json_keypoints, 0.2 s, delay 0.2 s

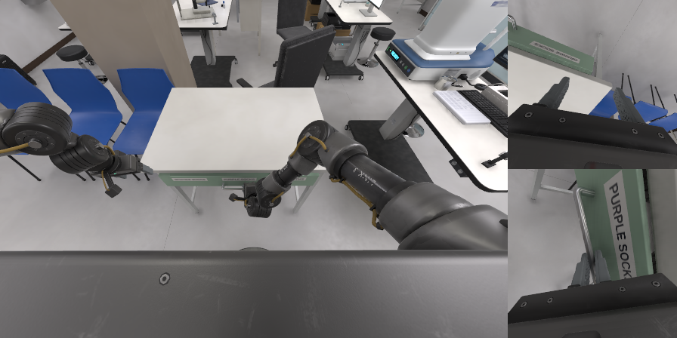R 472 43 699, 68 30 -66, 70 1 72, 11. L 424 412 921, 32 5 -95, -17 98 -1, 80. Base. Camera 118 1 1432, 53 0 -85, 0 -100 0
{"right": {"points": [389.5, 7.1, 779.0, 460.9, 43.4, 688.3, 482.3, 43.6, 710.4]}, "left": {"points": [386.1, 405.8, 1034.7, 415.7, 461.1, 920.9, 433.1, 362.8, 921.4]}, "base": [0.0, 0.0, 0.000]}

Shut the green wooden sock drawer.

{"right": {"points": [399.5, 6.1, 777.9, 475.0, 41.7, 691.0, 488.9, 41.8, 705.4]}, "left": {"points": [386.8, 405.2, 1034.5, 416.3, 460.6, 920.6, 433.6, 362.2, 921.1]}}
